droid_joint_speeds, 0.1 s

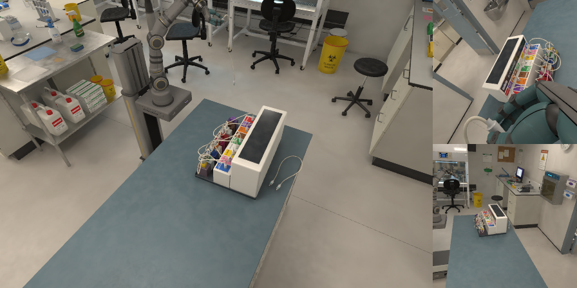R joints -50 -3 -1 55 136 -89 -36, 410 191 1421, 80 49 -33, 30 -83 -48, 9, tips 13 28 104, 20 49 105, 6 49 105. Torso joints 525. Base. Camera 1089 -1095 1977, -34 60 -72, 88 48 -1

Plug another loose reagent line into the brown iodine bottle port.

[-0.19, 0.12, 0.25, -0.02, 0.10, 0.03, 0.39, 1.00, 0.000, 0.000, 0.000, 0.000, 0.000, 0.000, 0.000, 0.000, 0.000, 0.000, 0.000, 0.000, 0.00]
